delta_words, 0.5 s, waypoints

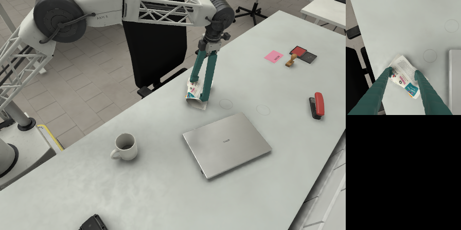R 167 757 766, -3 100 7, 32 8 -95, 113. Camera 1535, 3 79 61, 100 -4 0

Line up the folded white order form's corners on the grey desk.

R up 15 near 11 tipaway 11 ccw 3 tipleft 4 close 11
